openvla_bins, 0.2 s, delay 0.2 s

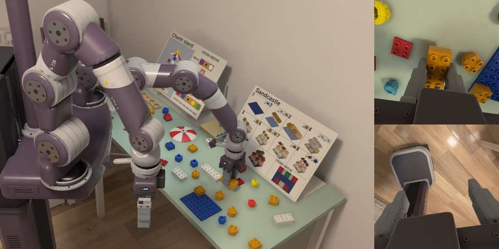R -106 207 1000, -8 83 56, 5 56 -82, 94. L 160 209 1513, -6 82 56, -68 38 -63, 30. Base. Camera 1057, 7 -83 -56

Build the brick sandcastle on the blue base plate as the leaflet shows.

128 128 128 128 128 128 255 128 127 127 128 128 128 0 128 128 128
